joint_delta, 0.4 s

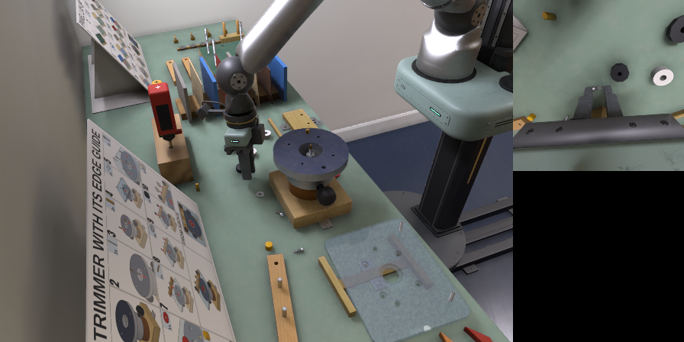R joints -12 52 -6 79 19 49 29, 649 130 31, -1 18 -98, -55 -82 -14, 19. Torso joints 526. Base. Camera 837 805 641, -22 -72 -66, -94 33 -5

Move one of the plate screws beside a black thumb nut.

R486515500463428516407481 B500500500
